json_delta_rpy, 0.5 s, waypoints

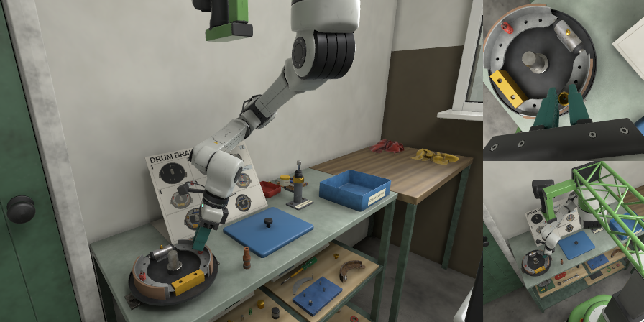R 522 245 880, 19 33 -92, 87 -49 0, 20. Base. Camera -78 554 1313, 76 -59 -29, -62 -78 -3

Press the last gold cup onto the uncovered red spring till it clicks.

{"arm": {"position": {"x": 4.3, "y": -6.2, "z": 26.7}, "rotation": {"roll": 0.5, "pitch": 0.3, "yaw": 0.1}, "grip": 0.37}, "base": {"forward": 0.4, "left": -0.1, "turn_left": 0.0}}
